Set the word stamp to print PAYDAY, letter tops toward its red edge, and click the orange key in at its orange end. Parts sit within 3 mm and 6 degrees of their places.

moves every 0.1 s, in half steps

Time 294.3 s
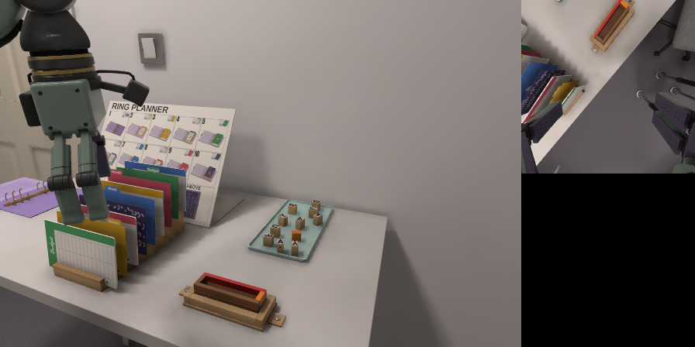C519 R449541351504600507528506404120e379524307

hold
R500494500
R500480500e500482500
R500464500e500464500
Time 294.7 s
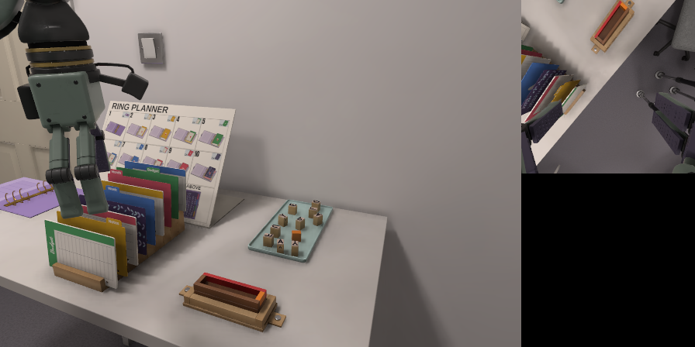C519 R449538352504600507528506404120e379522307

R500454500e500454500
R500454500e500454500
R500456500e500456500
R500470500e497466499
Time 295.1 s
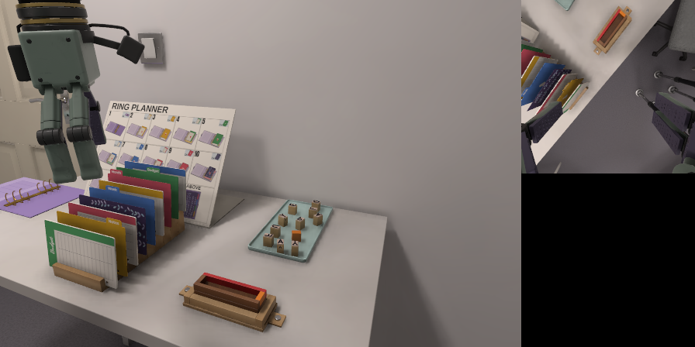C519 R449529351504600507528506404120e379512307

hold
hold
R500500500
hold
